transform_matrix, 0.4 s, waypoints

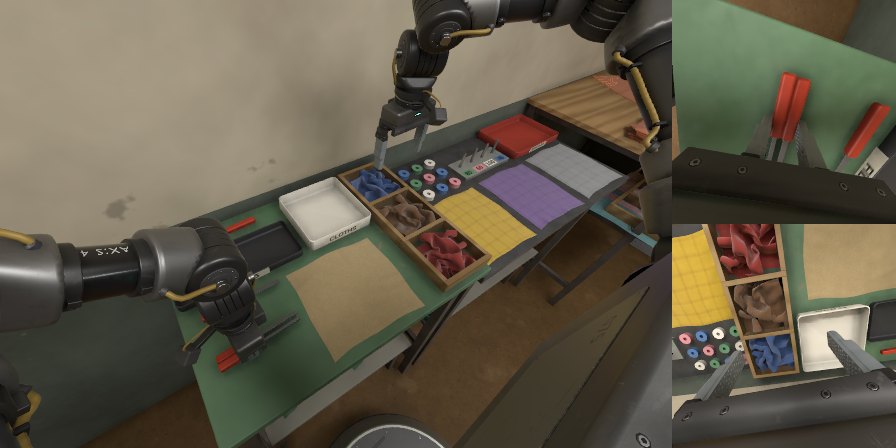R 553 -299 225, 0 0 -100, 0 100 0, 110. L 455 155 14, 1 -1 -100, 100 -1 1, 31. Base. Camera 190 175 615, 52 -43 -74, -60 -80 5
right matrix: -1.000 0.000 -0.001 0.553 0.000 1.000 0.000 -0.299 0.001 0.000 -1.000 0.225; gripper: 0.110
left matrix: 0.010 1.000 0.006 0.455 1.000 -0.010 -0.007 0.155 -0.006 0.006 -1.000 0.014; gripper: 0.031
base: 0.000 0.000 0.000

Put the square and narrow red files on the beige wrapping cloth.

left matrix: 0.010 1.000 -0.003 0.454 1.000 -0.010 -0.006 0.152 -0.006 -0.003 -1.000 0.035; gripper: 0.021
